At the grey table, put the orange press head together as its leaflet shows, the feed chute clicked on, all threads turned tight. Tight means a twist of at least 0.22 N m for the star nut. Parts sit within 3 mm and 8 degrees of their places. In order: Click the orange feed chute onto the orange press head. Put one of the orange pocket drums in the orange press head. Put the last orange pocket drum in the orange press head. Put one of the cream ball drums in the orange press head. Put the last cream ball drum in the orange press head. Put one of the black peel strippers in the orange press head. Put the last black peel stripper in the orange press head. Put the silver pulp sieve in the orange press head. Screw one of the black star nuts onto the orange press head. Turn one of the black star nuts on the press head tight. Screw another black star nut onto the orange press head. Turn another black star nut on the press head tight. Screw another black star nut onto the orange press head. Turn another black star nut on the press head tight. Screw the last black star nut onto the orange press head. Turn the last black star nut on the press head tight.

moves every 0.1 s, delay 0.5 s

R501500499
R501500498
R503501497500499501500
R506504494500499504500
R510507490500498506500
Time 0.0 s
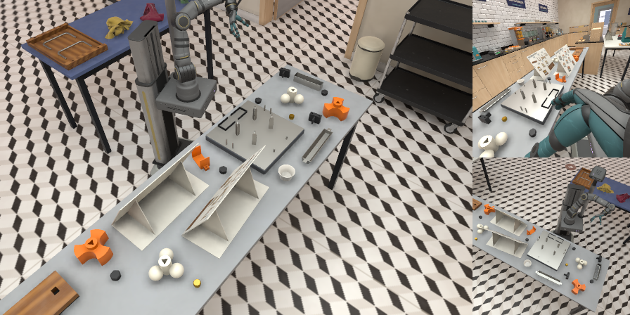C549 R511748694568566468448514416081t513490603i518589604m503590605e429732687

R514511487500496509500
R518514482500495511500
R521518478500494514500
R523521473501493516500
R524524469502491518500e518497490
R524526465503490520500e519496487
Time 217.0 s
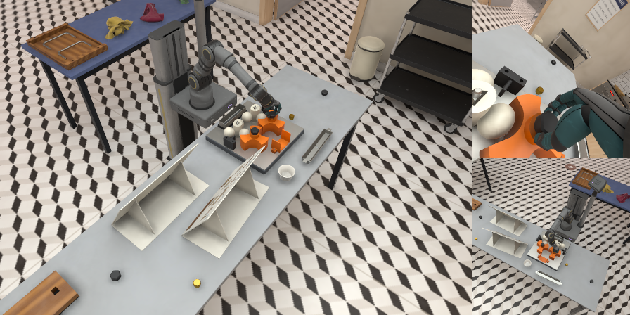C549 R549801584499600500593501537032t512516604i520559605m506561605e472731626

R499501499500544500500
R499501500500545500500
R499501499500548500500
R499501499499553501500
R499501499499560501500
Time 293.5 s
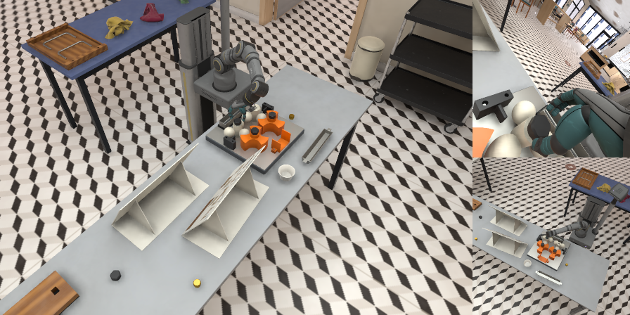C549 R505794571502599490406505534049t512508604i520570605m506570605e514746646

R503489493503477504500
R503489493503478504500
R503489493503478503500
R502489493503478503500
R502489493503477503500
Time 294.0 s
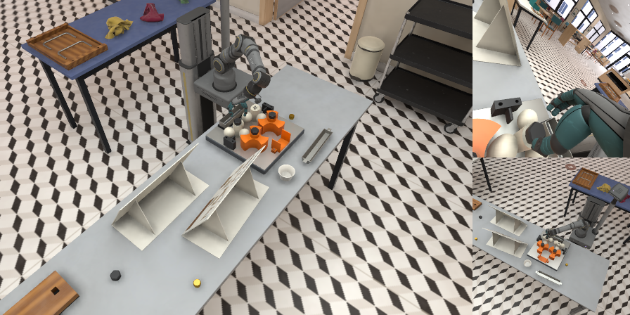C549 R506787568501600492400502502049t512508604i520570605m506570605e513742650

R503488492503477504500
R503489493503477504500
R503489493502477504500
R503489493501477504500
R503488493500477504500
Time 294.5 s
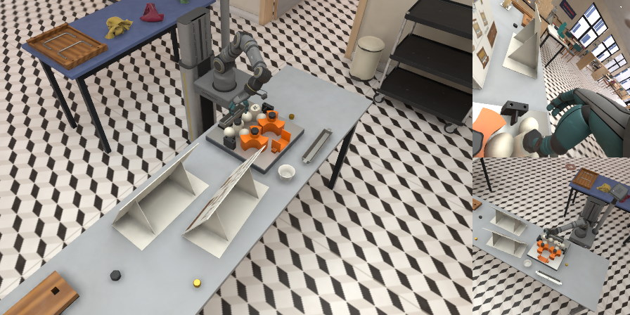C549 R507782565498600496405497468049t512508604i520570605m506570605e511739654

R503489493500478505500
R503489494500478505500
R503489494499477505500
R503488494499477504500
R503489493499477504500
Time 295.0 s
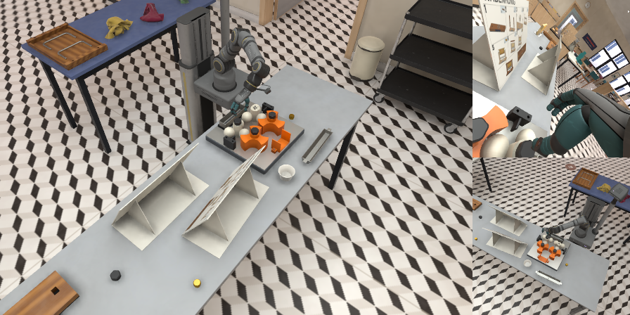C549 R509777562493600498423493437049t512508604i520570605m506570605e508736657

R502489493499478505500
R503489493498478505500
R503489494498477505500
R503488494499477504500
R502489494499477504500
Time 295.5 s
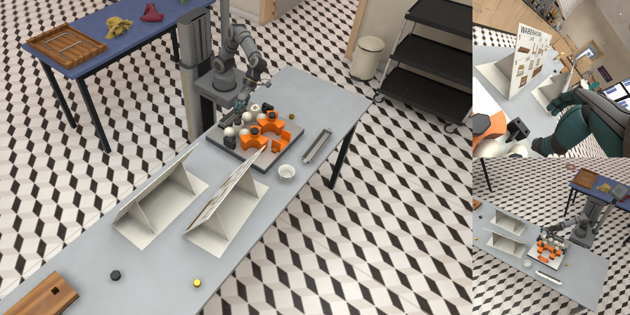C549 R510772560487599494449488415049t512508604i520570605m506570605e503733661

R502489494498478504500
R502489494497478504500
R502489494497477503500
R502489494497477503500
R502489494496477503500
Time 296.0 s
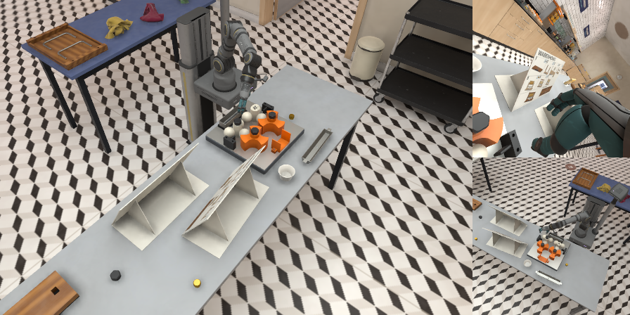C549 R511767556483597485486483402049t512508604i520570605m506570605e498730664

R502488494496477502500
R502488493495477502500
R502489493495477501500
R502490494495477502500
R501489494495477502500
